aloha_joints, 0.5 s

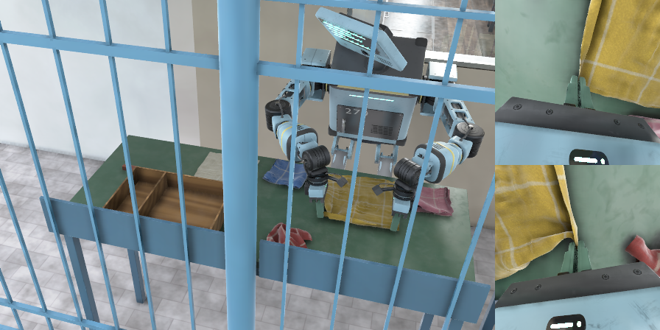R joints 118 16 -83 58 87 -82 -50, 674 -98 23, 11 17 -98, 99 1 11, 4. L joints 119 20 -87 61 85 -84 -49, 671 144 22, 11 -6 -99, -99 -1 -11, 2. Torso joints 343. Base. Camera 2039 36 1170, -79 -23 -58, -28 96 0
[2.082, 0.342, -1.514, 1.062, 1.489, -1.474, -0.849, 0.02, 2.054, 0.278, -1.456, 1.011, 1.521, -1.425, -0.865, 0.04, 0.343, 0.000, 0.000, 0.000]

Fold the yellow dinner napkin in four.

[2.082, 0.341, -1.514, 1.056, 1.489, -1.475, -0.853, 0.00, 2.054, 0.275, -1.456, 1.005, 1.520, -1.424, -0.868, 0.06, 0.343, 0.000, 0.000, 0.000]
